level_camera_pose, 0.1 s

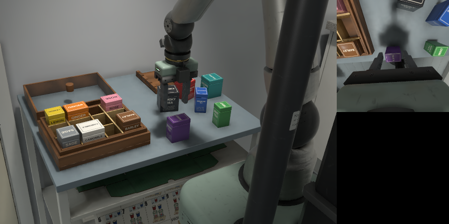R 39 511 945, 0 100 0, 88 0 48, 56. Base. Camera 620, 2 50 87, 100 -4 0
R510628486500600500588500548056 B500500500

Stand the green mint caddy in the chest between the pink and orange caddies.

R522628492500600500588500547056
